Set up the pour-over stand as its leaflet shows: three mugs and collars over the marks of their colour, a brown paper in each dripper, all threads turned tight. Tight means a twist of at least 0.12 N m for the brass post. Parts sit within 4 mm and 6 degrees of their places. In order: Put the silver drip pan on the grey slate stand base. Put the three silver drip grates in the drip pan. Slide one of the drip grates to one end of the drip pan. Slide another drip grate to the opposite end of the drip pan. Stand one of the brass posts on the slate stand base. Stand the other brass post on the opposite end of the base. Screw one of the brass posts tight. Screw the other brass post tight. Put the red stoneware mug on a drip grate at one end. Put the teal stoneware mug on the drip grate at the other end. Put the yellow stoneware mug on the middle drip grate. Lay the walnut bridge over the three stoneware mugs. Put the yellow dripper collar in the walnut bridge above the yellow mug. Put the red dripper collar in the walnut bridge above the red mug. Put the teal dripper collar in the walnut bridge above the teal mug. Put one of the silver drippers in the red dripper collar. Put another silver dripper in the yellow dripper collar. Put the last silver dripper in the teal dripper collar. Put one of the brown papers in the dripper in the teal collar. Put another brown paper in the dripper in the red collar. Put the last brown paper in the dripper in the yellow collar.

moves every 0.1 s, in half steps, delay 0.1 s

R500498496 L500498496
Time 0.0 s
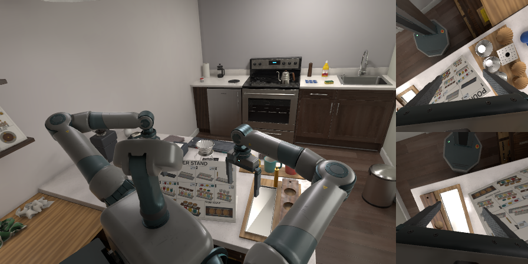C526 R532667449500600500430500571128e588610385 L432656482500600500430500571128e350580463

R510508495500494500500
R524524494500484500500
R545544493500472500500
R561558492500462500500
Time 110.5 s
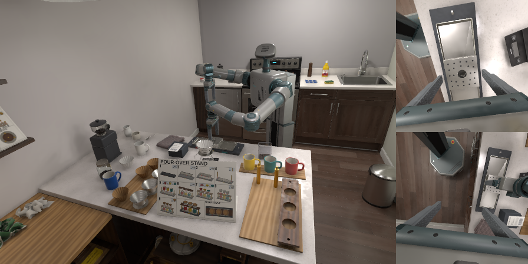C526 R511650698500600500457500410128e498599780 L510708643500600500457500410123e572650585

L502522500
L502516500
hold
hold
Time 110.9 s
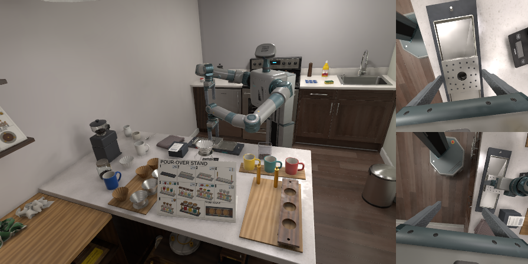C526 R511650698500600500457500410128e498599780 L510711643500600500457500410123e573652585

hold
L502498500500500500460
L502498502500500500460
L502498502500500500460
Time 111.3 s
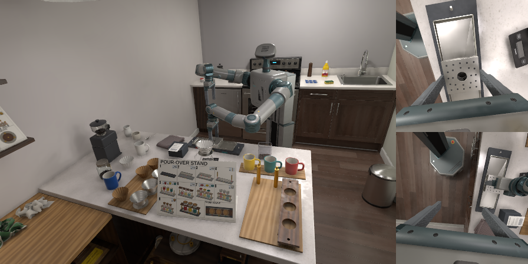C526 R511650698500600500457500410128e498599780 L510711643500600500457500410107e573652585

L502498502500500500490
L502492500500500500490
L502468500500500500490
L500440502
L481424511
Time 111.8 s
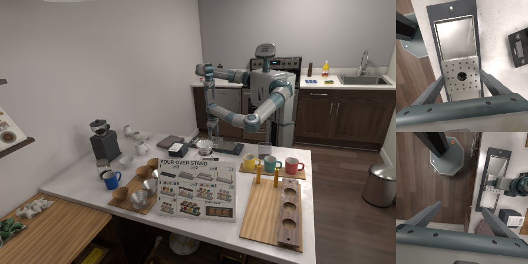C526 R511650698500600500457500410128e498599780 L510706643500600500457500410107e572651585

L456430525
R504498502 L425464539
L402504550
L392530555500500502500
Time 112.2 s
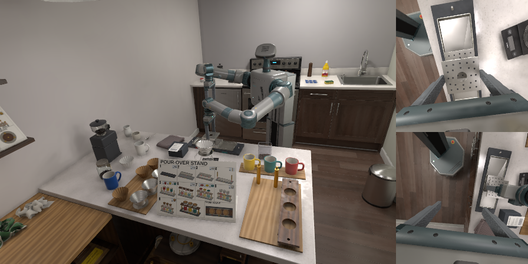C526 R511650698500600500457500410128e498599780 L501701647501600500456501410107e564646593

L396542553
L421542539
L450540525
L477532510
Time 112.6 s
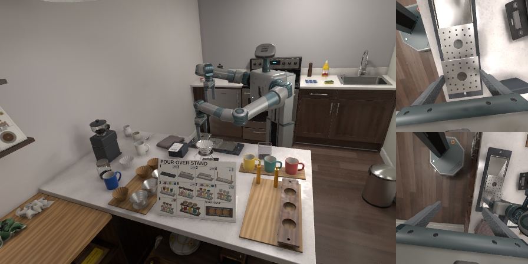C526 R511650699500600500457500410128e498599780 L486708655501600500457500410107e556647606

L492522503
L500512500
hold
hold
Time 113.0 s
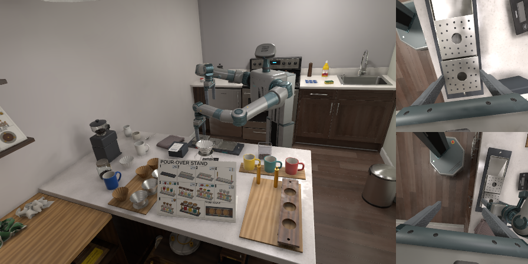C526 R511650699500600500457500410128e498599780 L485710655500600500457500410107e556649607

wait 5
L504498498
hold
hold
hold
L504504502506500496500
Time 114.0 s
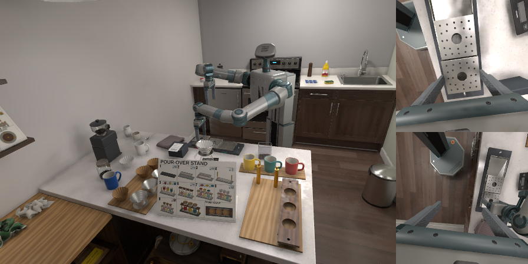C526 R511650699500600500457500410128e498599780 L486711655500600500457500410107e556649607

L504510504512500495500e500506502
L504516504512500495500
L502518502
L500516498
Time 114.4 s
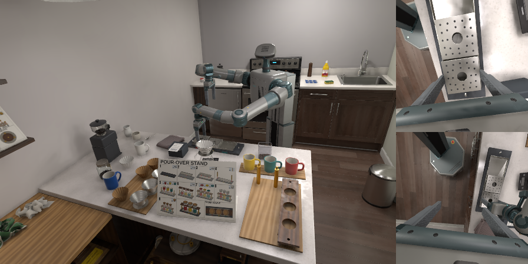C526 R511650699500600500457500410128e498599780 L486713655503600506457506410107e556651606

L500512494500500500500
L500508494496500502500
L500508496492500503500
L502506498490500505500
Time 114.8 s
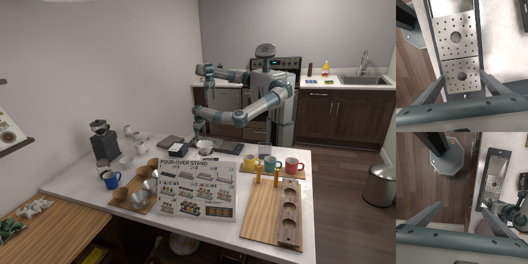C526 R511650699500600500457500410128e498599780 L485715655502600504457505410107e556651607

L504506502
L504504502496500504500
hold
L504500502500500500500
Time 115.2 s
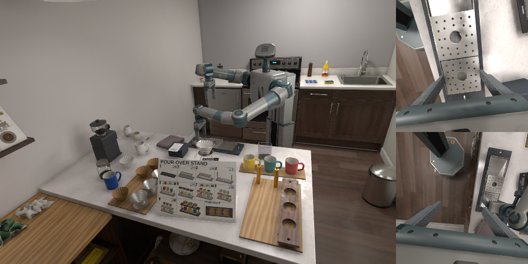C526 R511650699500600500457500410128e498599780 L485716655500600500457500410107e556651607

hold
hold
L502498500500500500500
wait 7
L502498500500500500510
hold
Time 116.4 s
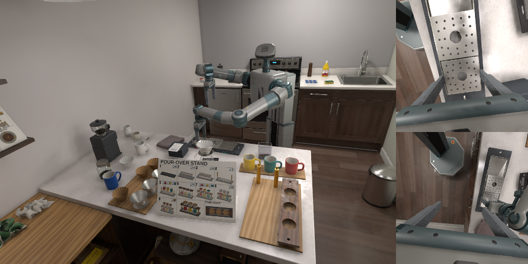C526 R511650699500600500457500410128e498599780 L485716655500600500456500410116e556651607

hold
L508480499
L514452495
L543440481
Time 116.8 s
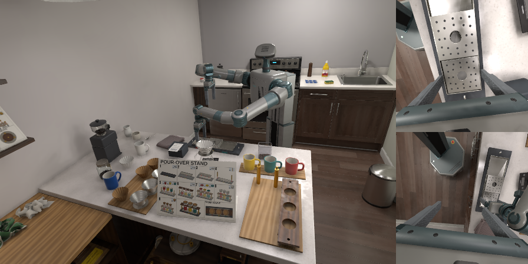C526 R511650699500600500457500410128e498599780 L486714655500600500457500410117e556650606

L581450463
L610470447
L622484440
L608492447
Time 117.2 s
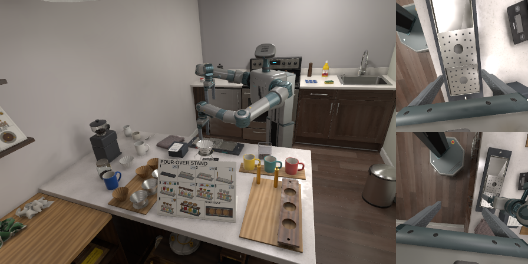C526 R511650699500600500457500410128e498599781 L497708649499600500456499410117e564650594

L583496462
L554496476
L531498486
L518498493
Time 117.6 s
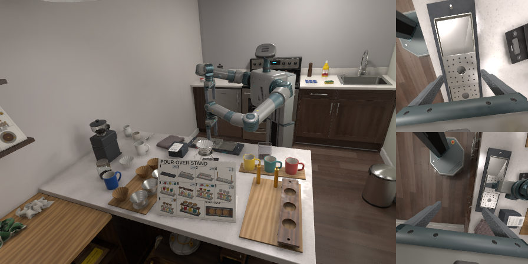C526 R511650698500600500457500410128e498599781 L509707643499600500456500410117e572651586

hold
hold
hold
hold
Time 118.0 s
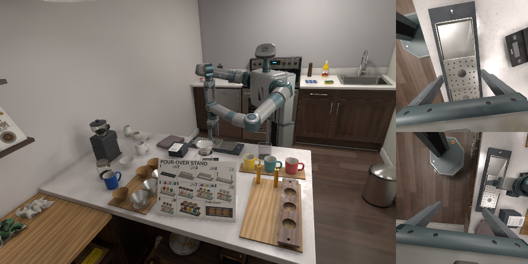C526 R511650698500600500457500410128e498599780 L511707642500600500457500410117e572651585

L502502500
L502516502
L502532502
L502536502
L502532500e502512502
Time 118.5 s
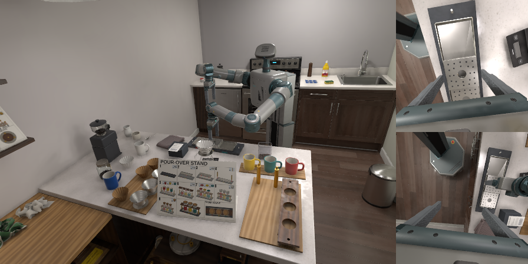C526 R511650699500600500457500410128e498599780 L511710642500600500456500410117e573653585

L502522500
L502514500
hold
hold
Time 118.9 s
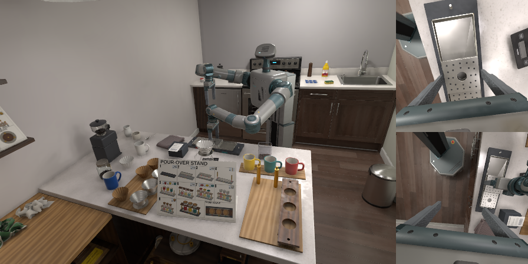C526 R511650699500600500457500410128e498599780 L511714642500600500456500410117e573654585

hold
L502500500500500500460
L502500500500500500460
L502498500500500500460
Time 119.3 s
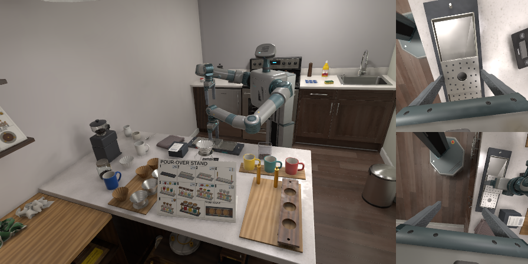C526 R511650699500600500457500410128e498599780 L511714643500600500456500410107e573654585

L502498500500500500490
L502484500500500500490
L502454500500500500490
L514430495
L535418486
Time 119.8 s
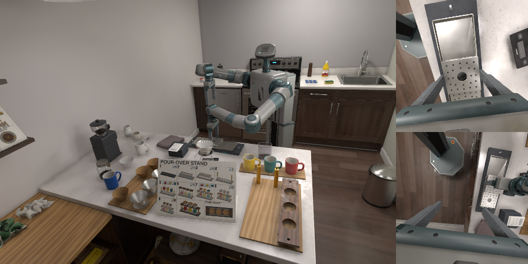C526 R511650698500600500457500410128e498599780 L511708642500600500456500410107e573651585

L564438472
L591474458
L608506449
L614526448
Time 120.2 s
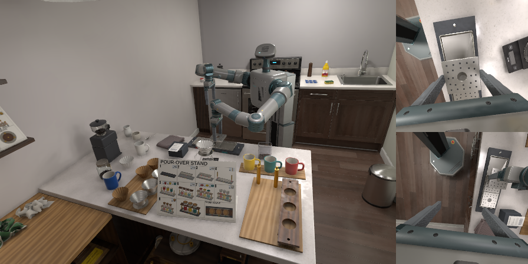C526 R511650699500600500457500410128e498599781 L522703637499600500456499410107e581649577

L597532456
L570534471
L541530485
L518524493
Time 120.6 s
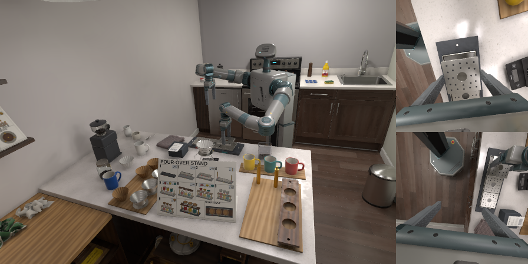C526 R511650698500600500457500410128e498599780 L535708631500600500456500410107e592652570

L508516499
hold
hold
hold
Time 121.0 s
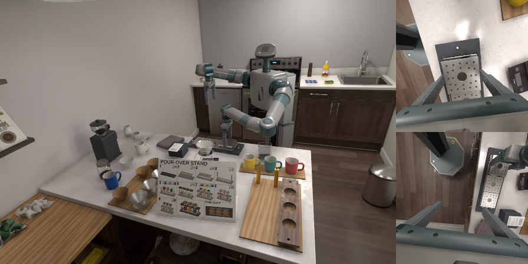C526 R511650698500600500457500410128e498599780 L536711631500600500456500410107e593654569

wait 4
L500498502
L500498504
hold
hold
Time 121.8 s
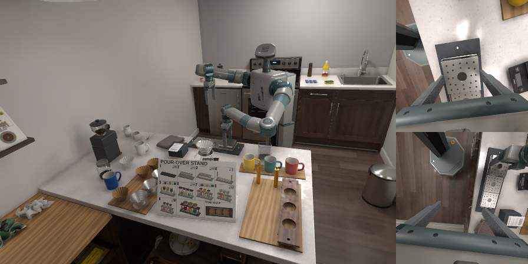C526 R511650698500600500457500410128e498599780 L535711631500600500456500410107e593654570

hold
L504502504506500498500
L506508506512500497500
L506516506512500495500
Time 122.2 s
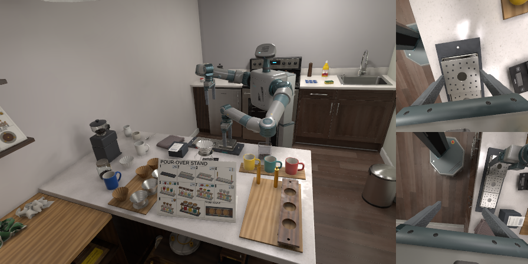C526 R511650698500600500457500410128e498599780 L536712631502600504456504410107e594654569

L504518504
L500516498
L498512496
L498508494496500504500
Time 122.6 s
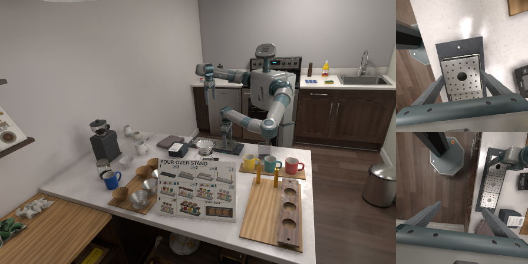C526 R511650698500600500457500410128e498599780 L536714631503600506456507410107e595656569

L498508498492500505500
L502508500490500505500
L504506504492500503500
L504504504
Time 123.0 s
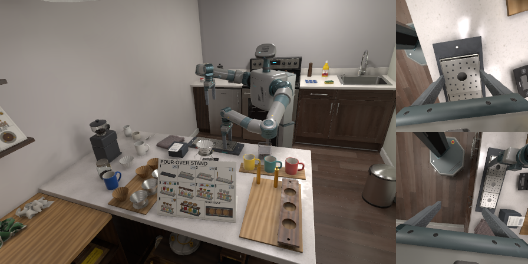C526 R511650698500600500457500410128e498599780 L535716631500600501456501410107e594656570

hold
hold
hold
L502498500500500500500
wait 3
R502472500 L502498502500500500510
R502448500e510462499 L502494500
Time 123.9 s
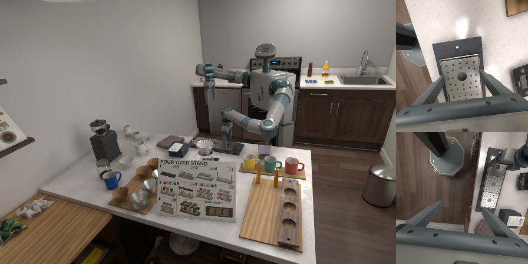C526 R511650698500600500457500410128e498599780 L536716631500600500456500410107e594656570

R502434500e518440501 L502470498500498500500
R504442502e518444503 L507442488500494500503
R504458502 L517430455500484500500
R504472502 L528436418500472500488
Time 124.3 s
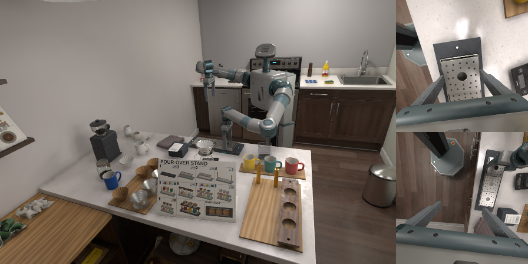C526 R511641698500600500457500410128e500591781 L536711630500600500458500409110e595653568

L536448386502462500500
R502492500 L541456370500456500494
L543460365500456500500
L543460365500454500494
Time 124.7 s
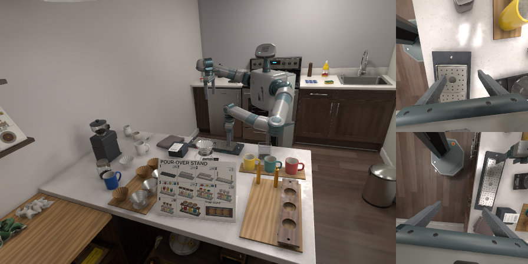C526 R511638698500600500457500410128e501589781 L542702610500600501480500402098e609648560

L543460367500456500500
L543460367500454500494
L543460367498454500500
L543460367498454500494e580462479
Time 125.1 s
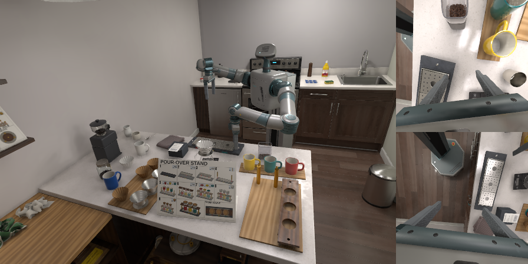C526 R511638698500600500457500410128e501589781 L548696588499600501504501400086e625643554

L543460367498456498500
L543460367498456498494
L541462366498456500500
L541460366498454500494
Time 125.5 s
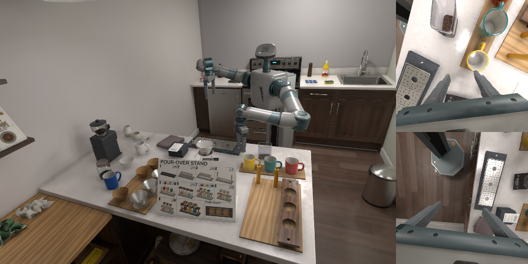C526 R511638698500600500457500410128e501590781 L554691570500600501525501403074e637637552

L543460369498454500500
L543460369500454500494
L543460369498454500500
L543460369498456500494
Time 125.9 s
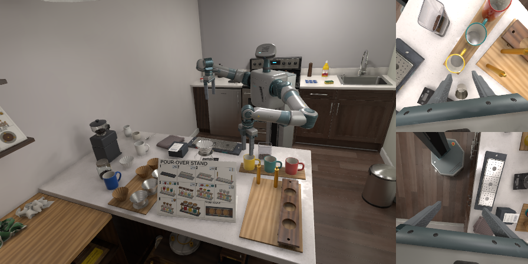C526 R511638698500600500457500410128e501590781 L561685546500600501551501414062e644634551

L541464370498456500500
L538470380498460500500
L528492412498470500500
L518512447498480500500e498498500
